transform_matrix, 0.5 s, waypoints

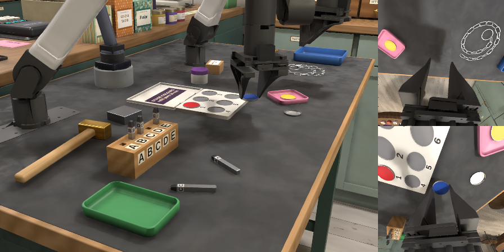R 391 -6 896, 4 -2 -100, 73 68 2, 35. L 398 298 960, -3 -2 -100, 2 100 -2, 44. Camera 735 -760 1154, -51 77 -38, 83 55 1
right matrix: -0.680 0.732 0.037 0.391 0.732 0.681 -0.015 -0.006 -0.036 0.017 -0.999 0.896; gripper: 0.035
left matrix: -1.000 0.017 -0.025 0.398 0.018 1.000 -0.018 0.298 0.025 -0.019 -1.000 0.960; gripper: 0.044

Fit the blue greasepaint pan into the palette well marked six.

right matrix: -0.777 0.629 0.028 0.330 0.630 0.776 0.020 0.048 -0.009 0.033 -0.999 0.893; gripper: 0.032
left matrix: -1.000 0.018 -0.025 0.398 0.019 1.000 -0.017 0.298 0.025 -0.017 -1.000 0.960
